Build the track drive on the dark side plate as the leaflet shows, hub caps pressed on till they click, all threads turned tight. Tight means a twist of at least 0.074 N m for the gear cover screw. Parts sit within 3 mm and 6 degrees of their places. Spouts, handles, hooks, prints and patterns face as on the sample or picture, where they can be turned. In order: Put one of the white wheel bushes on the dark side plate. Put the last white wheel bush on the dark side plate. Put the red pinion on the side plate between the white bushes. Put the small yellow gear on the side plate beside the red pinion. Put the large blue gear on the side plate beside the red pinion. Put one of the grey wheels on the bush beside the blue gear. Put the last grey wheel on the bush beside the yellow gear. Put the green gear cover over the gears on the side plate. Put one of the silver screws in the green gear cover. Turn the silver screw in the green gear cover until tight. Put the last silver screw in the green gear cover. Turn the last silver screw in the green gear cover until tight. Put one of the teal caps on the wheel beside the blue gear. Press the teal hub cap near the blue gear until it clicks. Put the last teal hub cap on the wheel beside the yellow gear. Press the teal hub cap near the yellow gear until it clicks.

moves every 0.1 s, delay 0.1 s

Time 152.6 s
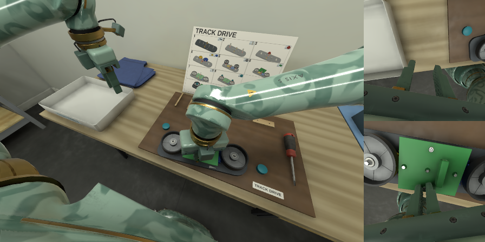C551 R514592289500600501600499501007e580513277 L446560333501600500572499431035e384523300

R500500500500561500500
R500500500500561500500
R500500500501562501500
R500500500501562501500
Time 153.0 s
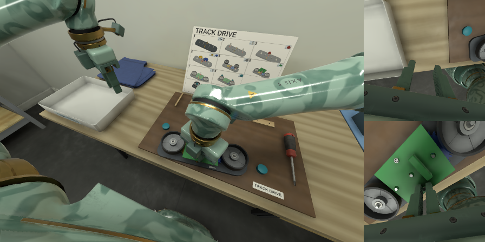C551 R514592289501600501564500423007e581517277 L446559333501600500572499431035e384523300

R500500500500561500500
R500500500500561500500
R500500500500561500500
R500500500501562501500e505517501
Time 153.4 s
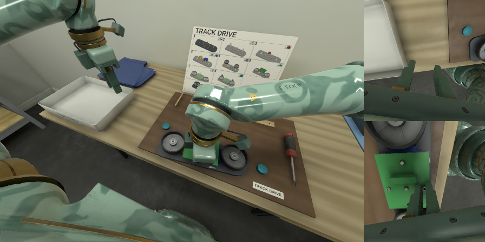C551 R514592289501600501481501402007e583521278 L446559333501600500572499431035e384523300

R500500500501562501500
R500500500500561500500
R500500500500561500500
R500500500500561500500
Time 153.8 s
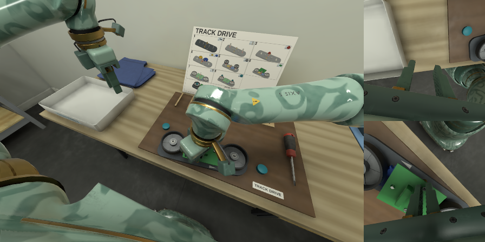C551 R514592289501600501412501452007e584528278 L446560333501600500572499431035e384523300

R500500500500561501500
R500499500500562501500
R500500500500562500500
R500500500500561500500
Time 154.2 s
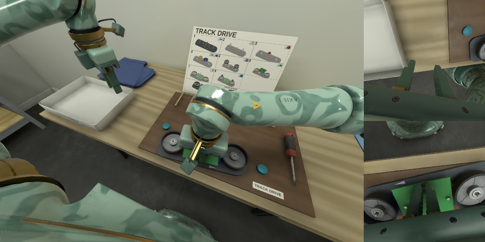C551 R514592289500600501407500538007e585534278 L446560333501600500572499431035e384523300

R500500500500561500500e500522499
R500500500500561501500
R500500500500562501500
R500499500500561500500
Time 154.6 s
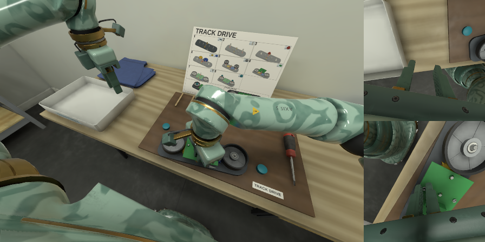C551 R514593289500600501470499595007e585543278 L446560333501600500572499431035e384524300

R500500500500561500500
R500500500500557501500
R499500500500537501500
R499499500500515500500
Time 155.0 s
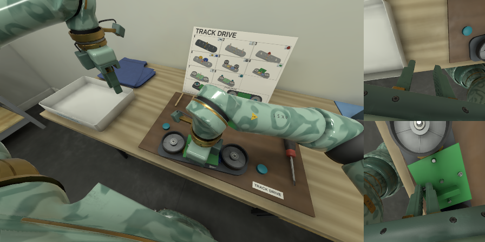C551 R514593289501600501550499587007e584551278 L446560333501600500572499431035e384524300

hold
hold
R499499500500474500510
R499499500500450500504
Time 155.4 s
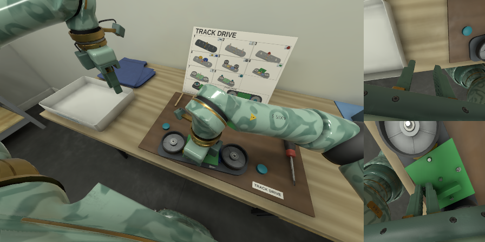C551 R514593289501600501553499585010e584552278 L446560333501600500572499431035e384524300

R499499499500439500500
R500500499500438500500
R501500499500438500500
R500500499500438500500e502484501
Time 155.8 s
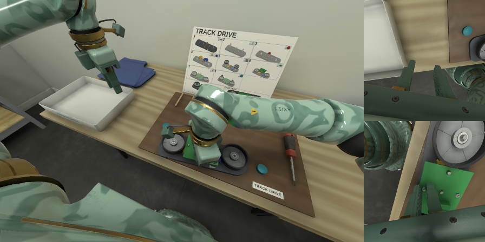C551 R514593289501600501470499595011e585544278 L446560333501600500572499431035e384524300

R500499499500439500500
R500499499500439500500
R500499500500439500500
R500500499500439500500
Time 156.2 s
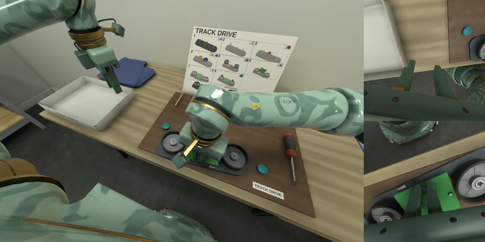C551 R514593289500600501407500537011e585536279 L446560333501600500572499431035e384523300

R500500499500439500500
R500499499501438500500
R500499500501439500500
R500499500500439499500
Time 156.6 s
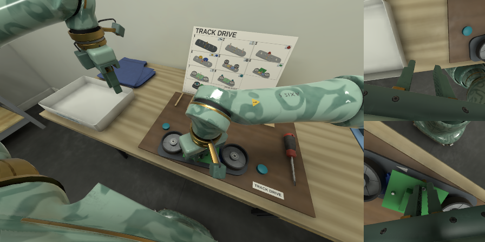C551 R514593289500600501412501452011e584528278 L446560333501600500572499431035e384523300

R500500500500439499500
R500500499500439500500
R500500499500438500500
R500499499500438500500e497492499
